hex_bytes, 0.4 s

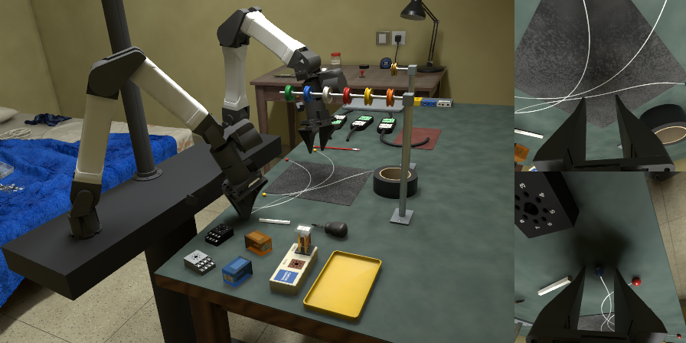R -86 560 1006, 36 92 15, -45 3 89, 36. L 133 483 1228, 10 96 -25, 94 -1 34, 36. Camera 576, -3 40 91, 100 8 0

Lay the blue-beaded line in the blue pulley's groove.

80180380C7F47FE7E8E2C80080080080080080083B
